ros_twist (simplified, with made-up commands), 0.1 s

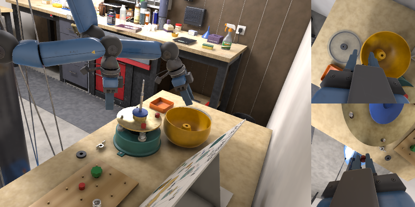R 398 142 131, 1 0 -100, 70 -71 0, 17. L 619 394 141, 46 23 -86, 29 -95 -10, 36. Camera 904 -464 572, -40 79 -47, 85 51 12

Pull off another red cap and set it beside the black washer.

right_twist: {linear: {x: -0.049, y: -0.227, z: -0.148}, angular: {x: 0.02, y: -0.02, z: -0.23}}
right_gripper: {position: 0.000}
left_twist: {linear: {x: -0.074, y: -0.231, z: 0.065}, angular: {x: -0.26, y: 0.88, z: -0.35}}
left_gripper: {position: 0.036}
